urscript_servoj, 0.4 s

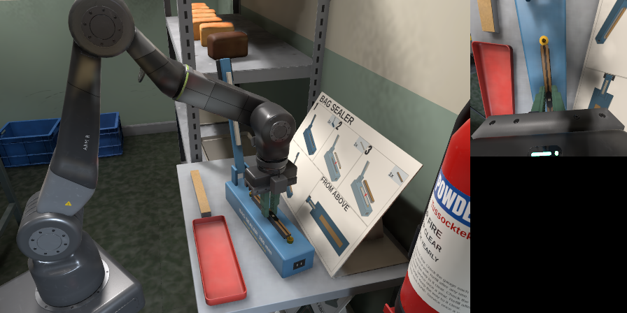R joints 30 31 87 0 63 -96, 438 -294 79, 0 0 -100, 91 -41 0, 12. Torso joints 337. Camera -104 -678 609, 64 58 -50, 67 -75 -1
servoj([0.5230, 0.5363, 1.5128, -0.0025, 1.0935, -1.6750])
rq_move(228)
set_torso([0.337])

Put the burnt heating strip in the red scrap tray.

servoj([0.5285, 0.4797, 1.5071, -0.0005, 1.1492, -1.6640])
rq_move(255)
